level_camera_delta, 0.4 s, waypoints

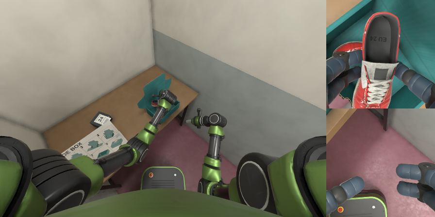R 228 749 366, 2 91 42, 100 -2 1, 35, tips 0 -27 129, 12 25 131, -12 25 131. L -30 731 531, -28 94 18, -5 -20 98, 32, tips 0 21 144, 12 -27 146, -12 -29 146. Base. Head 0 57. Camera 892, 0 84 54, 100 0 0

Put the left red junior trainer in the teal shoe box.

R499500501500501500501t500499500i500500500m500500500 L557518572501540499485t500478491i500526489m500520494 B500500500
